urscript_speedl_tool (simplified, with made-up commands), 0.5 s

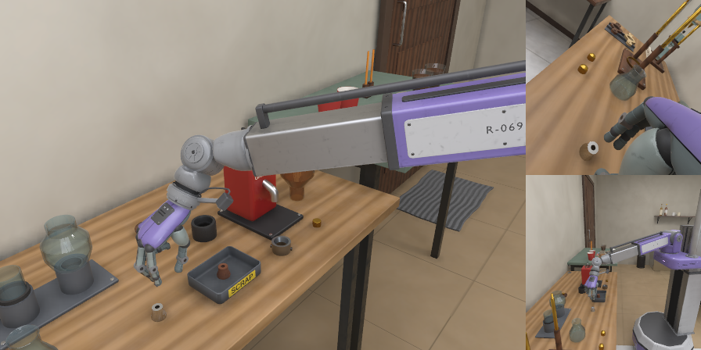R -194 530 643, 0 100 0, -79 0 -61, 32, tips 15 24 122, 24 71 123, 7 71 123, -8 31 78, -18 32 70. Base. Camera 620, -1 46 89, 100 3 0

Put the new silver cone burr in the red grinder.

speedl(in_tool([-0.001, 0.038, 0.087, 0.00, 0.00, -0.07]), a=5)
rq_move(166)
set_thumb([0.000, 0.000, 0.000])
set_index([0.000, 0.000, 0.000])
set_middle([0.000, 0.000, 0.000])
set_ring([0.000, 0.000, 0.000])
set_little([0.000, 0.000, 0.000])
set_base([0.000, 0.000, 0.000])
